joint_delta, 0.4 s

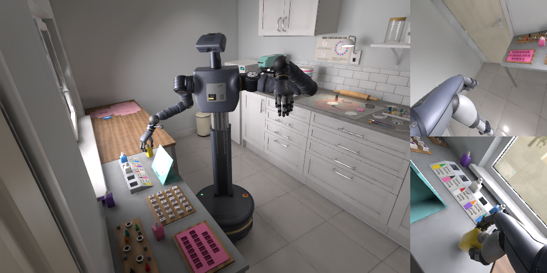R joints -54 3 52 120 46 -46 -8, 126 -521 73, 0 0 -100, 81 -59 0, 38, tips 15 17 124, 24 70 125, 7 70 125, -10 40 65, -22 39 59. L joints 71 70 -36 122 76 -97 42, 465 324 474, 0 0 -100, -100 0 0, 96, tips 15 12 123, 21 -106 124, 4 -106 125, -13 -107 122, -28 -104 102. Torso joints 801. Base. Camera 1537 117 860, -89 -13 -44, -11 99 -7

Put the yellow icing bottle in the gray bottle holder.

R591535493568373362640484t501516497i499493499m500492497r500500496l502500496 L500499499499499500500500 B500500500
